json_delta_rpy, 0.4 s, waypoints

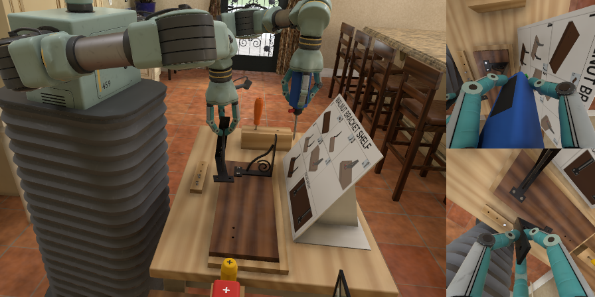R 395 72 197, 8 6 -100, 37 -93 -3, 2, tips 0 -9 144, 8 5 146, -7 5 146. L 590 197 274, 0 0 -100, 78 63 0, 39, tips 0 23 145, 28 -17 145, -23 -15 145. Base. Camera 623 -743 589, -24 85 -47, 96 29 4

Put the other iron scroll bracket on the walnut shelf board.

{"right": {"position": {"x": 73.5, "y": -71.2, "z": -10.4}, "rotation": {"roll": -3.6, "pitch": 1.1, "yaw": -37.1}, "grip": 0.25, "thumb": {"thumb_x": 0.0, "thumb_y": 23.3, "thumb_z": -15.3}, "index": {"index_x": -34.3, "index_y": -22.4, "index_z": -36.4}, "middle": {"middle_x": 35.7, "middle_y": -19.9, "middle_z": -36.8}}, "left": {"position": {"x": -0.5, "y": 0.0, "z": 1.3}, "grip": 0.17, "thumb": {"thumb_x": 2.0, "thumb_y": -17.6, "thumb_z": -8.6}, "index": {"index_x": -45.7, "index_y": 17.4, "index_z": -30.0}, "middle": {"middle_x": 38.0, "middle_y": 11.1, "middle_z": -23.0}}}
